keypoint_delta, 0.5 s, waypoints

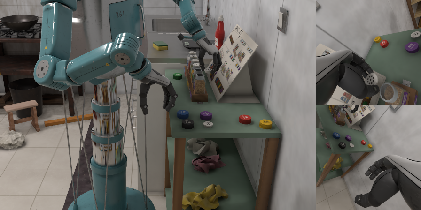R 1 467 1006, 0 100 0, 86 0 51, 54, tips 15 12 124, 21 81 126, 4 81 125. L 230 533 1559, 2 100 0, -84 1 54, 30, tips 15 -23 124, 22 -68 125, 3 -68 125. Base. Camera 680, 1 41 91, 100 -1 0

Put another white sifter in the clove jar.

R500500500504500502496500498t500501500i500500500m500500500 L465511576518500501479501502t501479495i499513496m501508497 B500500500
